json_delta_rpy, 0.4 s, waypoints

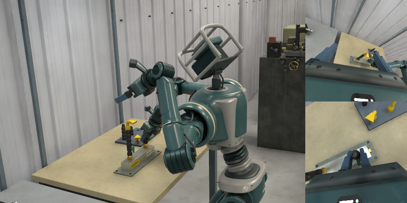R 417 -28 99, 57 -13 -81, -23 -97 0, 23. L 259 338 448, 87 -21 -46, -8 -96 28, 110. Base. Camera -496 1464 790, 48 -83 -27, -87 -48 -5

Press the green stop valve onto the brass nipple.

{"right": {"position": {"x": 1.0, "y": -0.2, "z": -3.7}, "rotation": {"roll": 0.0, "pitch": -0.1, "yaw": 0.0}, "grip": 0.00}, "left": {"position": {"x": 1.1, "y": 0.3, "z": -0.4}, "rotation": {"roll": 0.0, "pitch": 0.1, "yaw": 0.0}}, "base": {"forward": 0.1, "left": 0.0, "turn_left": 0.0}}
